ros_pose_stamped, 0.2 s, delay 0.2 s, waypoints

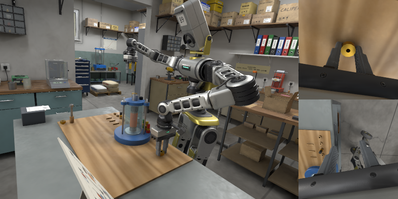R 400 -349 1151, 0 0 -100, -76 -65 0, 47. L 325 316 878, 0 0 -100, 91 42 0, 29. Base. Camera 573 960 1301, -25 -93 -26, -97 23 9
right_pose: {position: {x: 0.3997, y: -0.3493, z: 1.1507}, orientation: {x: -0.907, y: 0.421, z: 0.001, w: 0.002}}
right_gripper: {position: 0.0466}
left_pose: {position: {x: 0.3253, y: 0.3158, z: 0.8779}, orientation: {x: -0.538, y: -0.843, z: -0.001, w: 0.002}}
left_gripper: {position: 0.0286}
base: {forward: 0.0000, left: 0.0000, turn_left: 0.000}

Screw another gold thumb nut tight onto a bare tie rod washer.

right_pose: {position: {x: 0.4002, y: -0.3492, z: 1.1508}, orientation: {x: -0.907, y: 0.421, z: 0.001, w: 0.002}}
left_pose: {position: {x: 0.3253, y: 0.3158, z: 0.8899}, orientation: {x: -0.543, y: -0.839, z: 0.003, w: 0.002}}
left_gripper: {position: 0.0188}
